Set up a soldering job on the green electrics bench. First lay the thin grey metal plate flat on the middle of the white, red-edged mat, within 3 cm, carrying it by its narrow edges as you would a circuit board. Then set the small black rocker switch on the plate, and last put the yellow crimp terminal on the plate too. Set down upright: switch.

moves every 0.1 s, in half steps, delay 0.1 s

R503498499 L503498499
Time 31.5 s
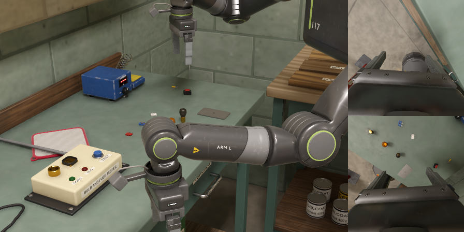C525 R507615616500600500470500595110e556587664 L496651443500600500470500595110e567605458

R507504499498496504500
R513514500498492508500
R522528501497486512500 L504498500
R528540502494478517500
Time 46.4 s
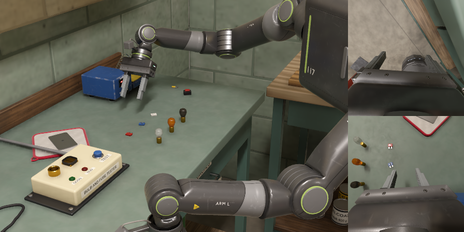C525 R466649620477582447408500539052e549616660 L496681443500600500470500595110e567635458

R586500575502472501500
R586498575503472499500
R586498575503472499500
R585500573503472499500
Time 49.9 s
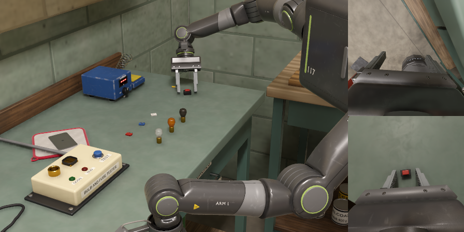C525 R512664664503584446400500495052e577590681 L496681443500600500470500595110e567634458

R505496498500500500465
hold
hold
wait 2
R503474499
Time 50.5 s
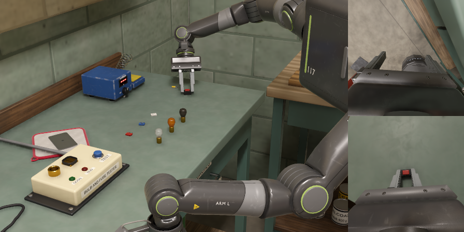C525 R512664664503584445400500495027e577590681 L496681443500600500470500595110e567634458

R498450495
R479438473502508501500
R458438448500516500500
R441454433500520500500
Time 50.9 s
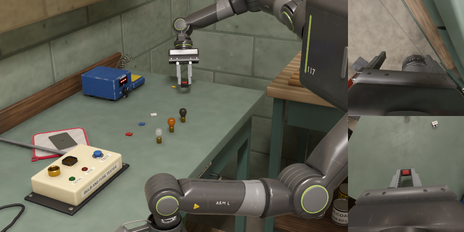C525 R509655662501584446400500497027e576580682 L496680443500600500470500595110e567634458

R430476423499524502500
R427490420499526502500
R427496420499526502500
R425498419499526502500
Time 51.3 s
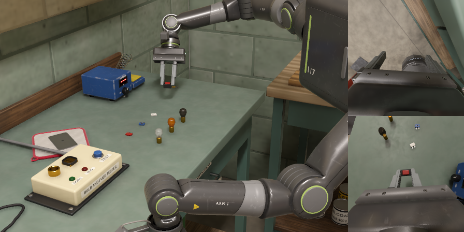C525 R492649643491584447401500517027e570587680 L496681443500600500470500595110e567634458

R425496419500526500500
R428496418500526500500
R427498420500526500500
R427498420499526502500
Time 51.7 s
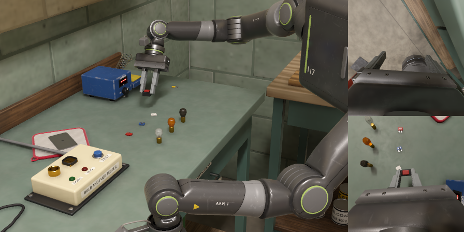C525 R475649625481584449407500536027e559607671 L496681442500600500470500595110e567634458

R426496422499526502500
R426496422500526500500
R427498420500526500500
R427498420502524501500
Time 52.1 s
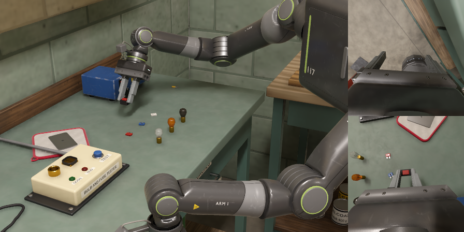C525 R457649607471584453415501553027e544621653 L496681443500600500470500595110e567635458

R428496423502524501500
R428496423501526503500
R428498423499526502500
R430502423500524500500
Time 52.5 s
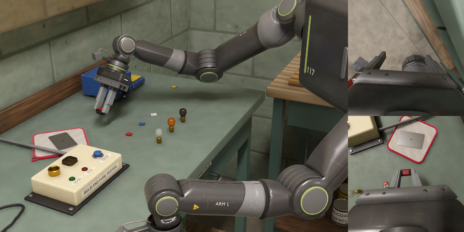C525 R440649590463584460427500569027e530626631 L496681442500600500470500595110e567635458

R431504426502524501500
R435510430501524503500
R443514438501520503500
R456516451502516501500
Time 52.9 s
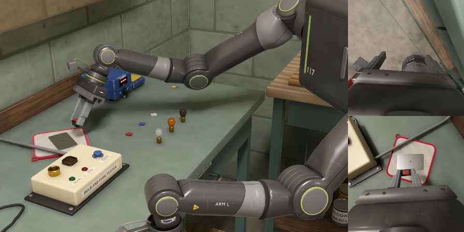C525 R425651573457584467440501580027e520623610 L496681442500600500470500595110e567635458

R470516469500512500500
R484512486499508502500
R495504496
R502500501
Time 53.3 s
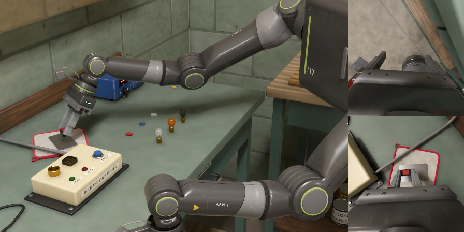C525 R418654566454584471447500585027e515619599 L496681442500600500470500595110e568635458

hold
hold
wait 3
R505498503
hold
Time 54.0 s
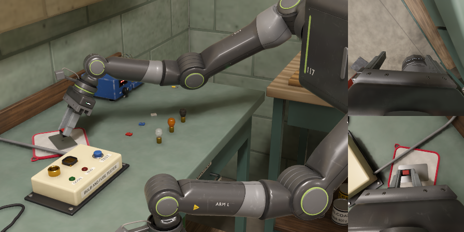C525 R418654567454584471447500585027e515619599 L496681442500600500470500595110e568635458

R504498502
hold
hold
R504512500
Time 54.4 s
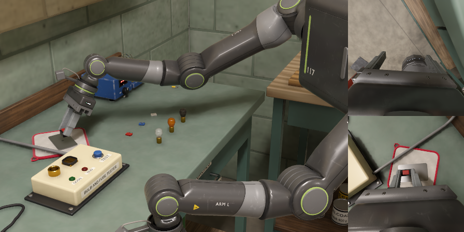C525 R418655567454584471447500585027e515619599 L496681442500600500470500595110e568635458

R504528502
R504530500500498500500
R504522500500498500515
R504510500
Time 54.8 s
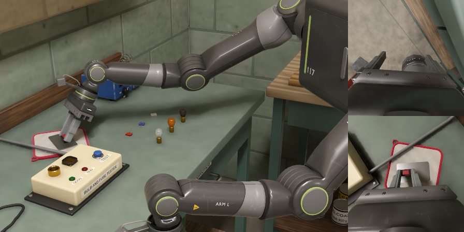C525 R418660567454584470446500584027e516620599 L496681442500600500470500595110e568635458

hold
hold
hold
hold
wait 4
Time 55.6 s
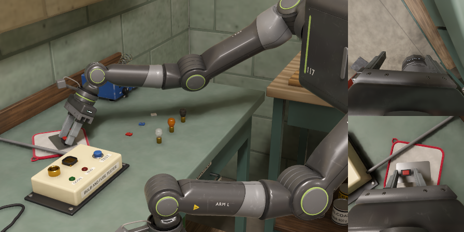C525 R418661567454584470446500584042e516620598 L496681442500600500470500595110e568635458

hold
R505496498
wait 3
R504476500
R508454506500500500503
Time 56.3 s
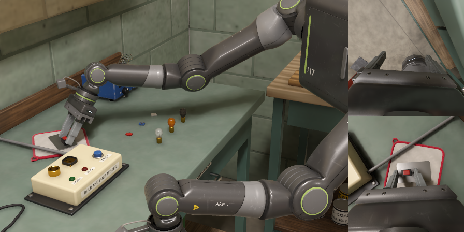C525 R419661567454584470446500584042e516620598 L496681442500600500470500595110e568635458

R524446529500494500500
R545450556500488500500
R558466575500484500500
R563484582501482498500
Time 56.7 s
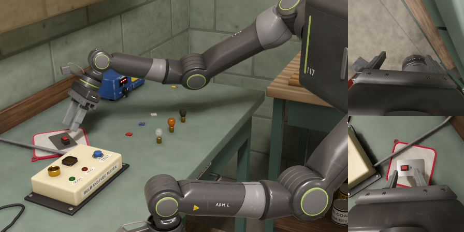C525 R423651573455584469442500582045e518622607 L496681442500600500470500595110e568635458

R564494585501482498500
R566498586500482500500
R566500586500482500500
R567500584500482500500
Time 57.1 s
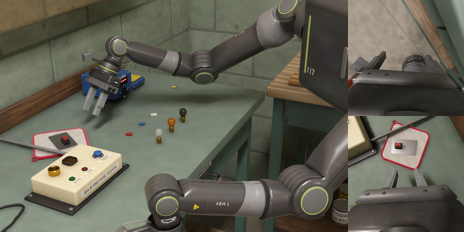C525 R435649589459584464433500575045e527625628 L496681443500600500470500595110e567635458

R567498584500482500500
R565498583501482498500
R565498583501480498500
R565498583500480500500
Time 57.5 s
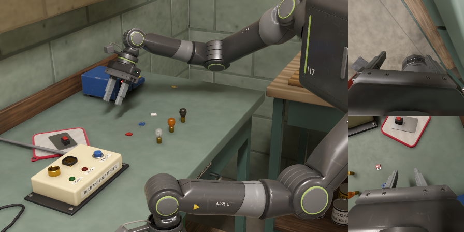C525 R449649609465584459424499565045e539622649 L496681443500600500470500595110e567635458

R565498583500482500500
R565498583500482500500
R565498583500482500500
R565498583500482500500
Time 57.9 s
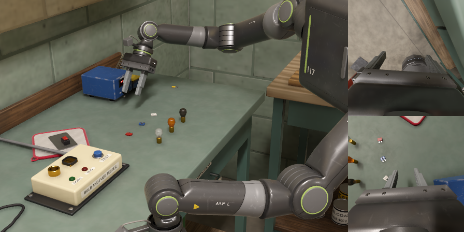C525 R463649628471584455415499553045e553611666 L496681443500600500470500595110e567635458

R567498584501482498500
R567498584501482498500
R565500583500482500500
R566504581500482500500
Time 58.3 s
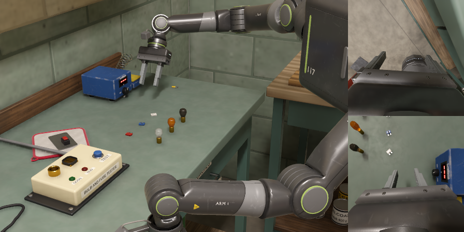C525 R477649647478585451409500541045e564597676 L496681443500600500470500595110e567634458

R565510579500482500500
R561516577500482500500
R556528570500484500500
R550536558501486498500
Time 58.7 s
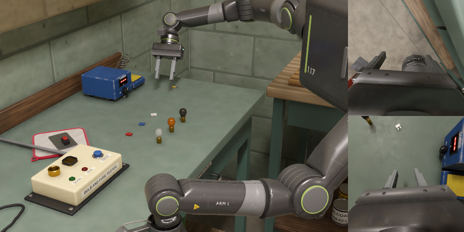C525 R490651665485584449404500528045e570589680 L496681443500600500470500595110e567634458

R538536542503490499500
R525530527502494501500
R516518514
R507506503
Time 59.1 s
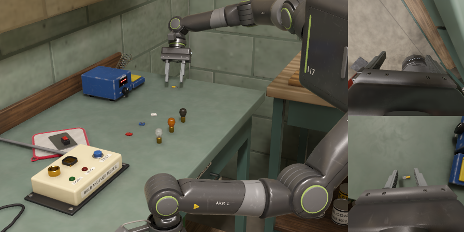C525 R499659677490585448402500519045e571594679 L496681443500600500470500595110e567634458

R504500500
hold
hold
hold
R501504498
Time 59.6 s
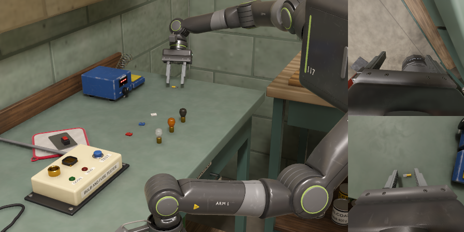C525 R500661679490585448402500518045e571595679 L496681443500600500470500595110e567634458

R499512497
R499512497
R503508499
R503502499
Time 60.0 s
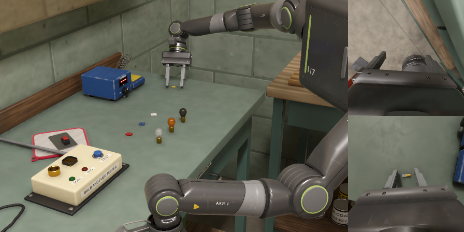C525 R500663679490585448402500518045e570598678 L496681443500600500470500595110e567634458

hold
R503498497
R503498497500500500460
R505498498500498500460
R504498500500500500460
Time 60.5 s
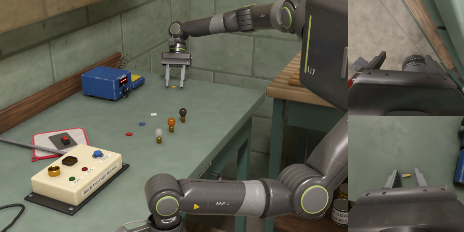C525 R500664679490585448402500518045e570598678 L496681443500600500470500595110e567634458

hold
R503496497500500500461
hold
hold
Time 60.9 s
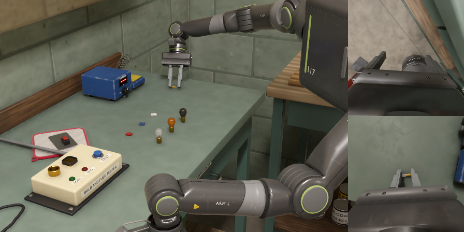C525 R500664679491585448402500518024e570599678 L496681443500600500470500595110e567634458

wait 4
R503476497
R501454494
R484438477502508501500
R467436456500516500500
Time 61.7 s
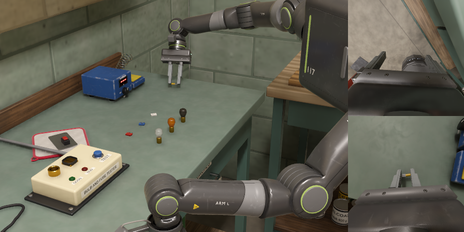C525 R499659679491585448402500518024e570594679 L496681443500600500470500595110e567634458

R452452438500524500500
R440472426499528502500
R435486421499530502500
R433494421499530502500
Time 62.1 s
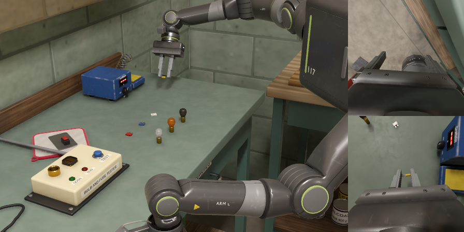C525 R489650666482585450406500534024e570588680 L496681442500600500470500595110e567634458

R433498421499530502500
R435498421500530500500
R436496420500530500500
R436496420500530500500
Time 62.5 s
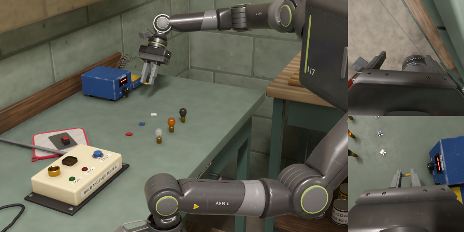C525 R475649651472585455415500552024e563599675 L496681443500600500470500595110e567634458

R437496422500532500500
R434496423499532502500
R436498424499530502500
R437498422500530500500
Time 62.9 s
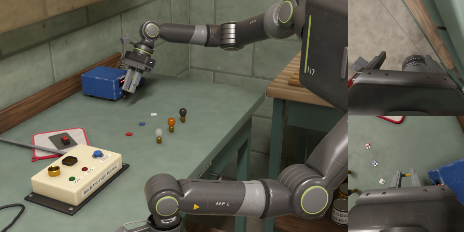C525 R460649633463585462429500571024e551613664 L496681442500600500470500595110e567635458

R437496422500530500500
R435496421502530501500
R436498424502530501500
R438498425500530500500
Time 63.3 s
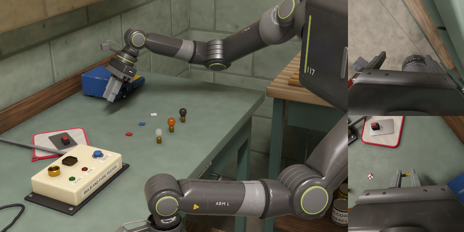C525 R443649614454585473450500586024e537623644 L496681443500600500470500595110e567635458

R438498425500528500500
R438498425502528501500
R440500426502528501500
R441506428501528503500
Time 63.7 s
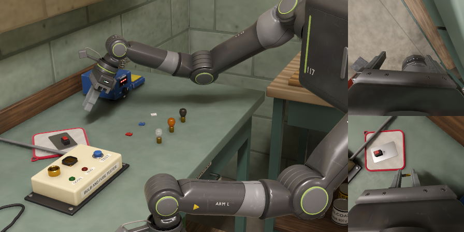C525 R428649597450585484470501595024e524625621 L496681443500600500470500595110e567635458

R444512435501526503500
R451516440500524500500
R462516454500518500500
R477516469501512503500
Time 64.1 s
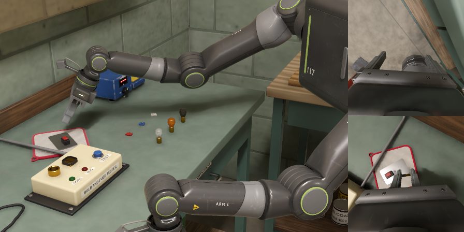C525 R416652583448585493488500599024e515618600 L496681442500600500470500595110e567635458

R489512486501508503500
R497504497
hold
hold
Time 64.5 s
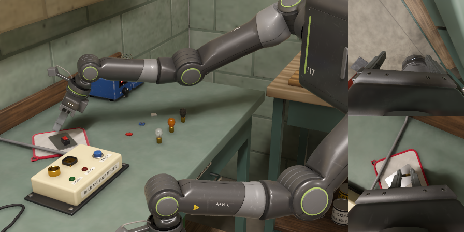C525 R411655576447585498496500600024e512613593 L496681442500600500470500595110e568635458

hold
hold
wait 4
R507514503
R509530504
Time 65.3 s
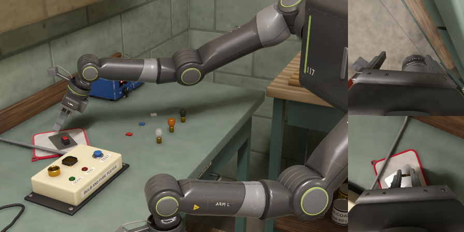C525 R411655577447585498496500600024e512613593 L496681442500600500470500595110e568635458

R510530502
R506522501500500500514
hold
R504500500
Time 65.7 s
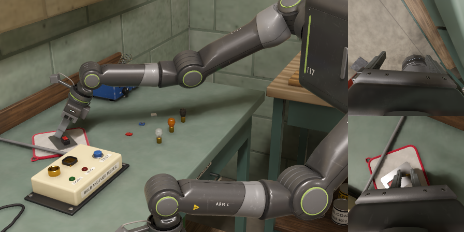C525 R411662577447585498496500600024e513615593 L496681442500600500470500595110e568635458

hold
hold
hold
hold
hold
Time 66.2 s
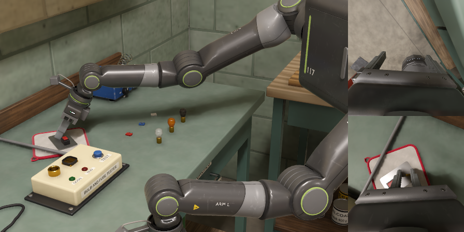C525 R411662577447585498496500600024e513615593 L496681442500600500470500595110e568635458

hold
hold
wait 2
R505478498
R507456499
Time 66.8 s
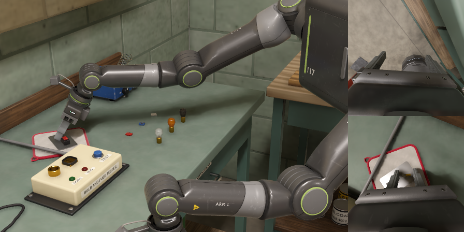C525 R411662577447585498496500600038e513615593 L496681442500600500470500595110e568635458

R511434501
R519422502500500500540
R533418504500500500540
R547424504498500499540
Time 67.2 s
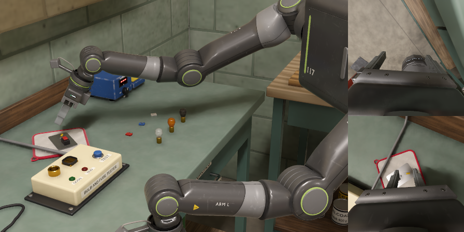C525 R414647578447585498496500600038e513615596 L496681442500600500470500595110e568635458

R553442505498500499540
R551458504501500498540
R540474503501500498540
R526484501500500500527
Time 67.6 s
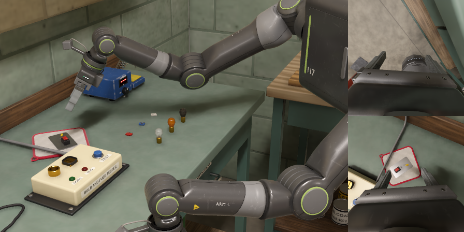C525 R425635579447585498496500600091e516620601 L496681442500600500470500595110e568635458

R515494500
hold
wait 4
R501498498
hold
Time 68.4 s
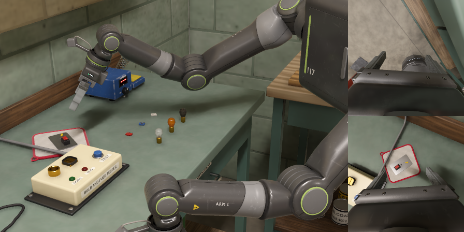C525 R427634579447585498496500600110e517621603 L496681442500600500470500595110e567635458

hold
hold
hold
hold
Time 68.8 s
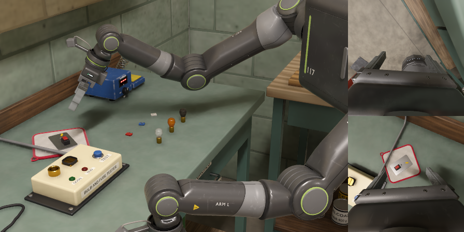C525 R427634579447585498496500600110e517621603 L496681442500600500470500595110e567635458

hold
hold
hold
hold
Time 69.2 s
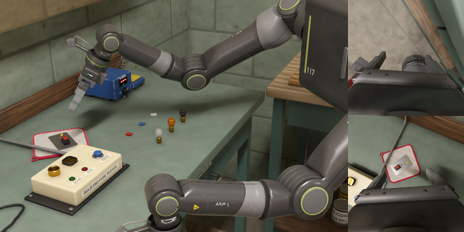C525 R427634579447585498496500600110e517621603 L496681442500600500470500595110e568635458

done
